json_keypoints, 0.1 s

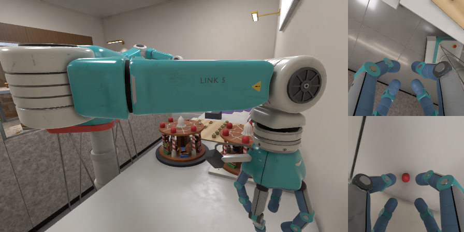R 487 -550 984, 0 -1 -100, 74 67 -1, 40, tips 0 -27 123, 27 0 123, 0 27 123, -27 0 123. L 403 481 1058, -1 -1 -100, 72 -70 0, 26, tips 0 19 123, 20 0 123, 0 -20 123, -19 0 123. Base. Camera 338 -774 1224, 2 96 -27, 100 -3 -5
{"right": {"points": [486.8, -548.5, 1104.2, 464.5, -569.9, 984.4, 509.4, -529.7, 984.0], "thumb": [0.0, -27.0, 122.8], "index": [26.6, 0.0, 123.1], "middle": [0.0, 26.7, 122.8], "ring": [-26.9, 0.0, 123.3]}, "left": {"points": [403.7, 481.3, 1178.3, 419.0, 464.6, 1058.3, 386.2, 496.4, 1058.4], "thumb": [0.0, 19.2, 123.2], "index": [19.7, 0.0, 123.3], "middle": [0.0, -19.8, 122.9], "ring": [-19.1, 0.0, 122.7]}, "base": [0.0, 0.0, 0.000]}

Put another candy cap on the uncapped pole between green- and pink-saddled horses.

{"right": {"points": [487.6, -548.4, 1102.8, 465.2, -570.1, 983.0, 510.4, -529.5, 982.6], "thumb": [0.0, -26.9, 122.8], "index": [26.2, 0.0, 123.4], "middle": [0.0, 26.8, 122.8], "ring": [-27.1, 0.0, 122.9]}, "left": {"points": [404.1, 481.3, 1178.1, 419.4, 464.6, 1058.1, 386.5, 496.5, 1058.2], "thumb": [0.0, 19.3, 123.2], "index": [19.6, 0.0, 123.0], "middle": [0.0, -19.9, 122.9], "ring": [-19.7, 0.0, 122.2]}, "base": [-0.2, 0.0, 0.000]}
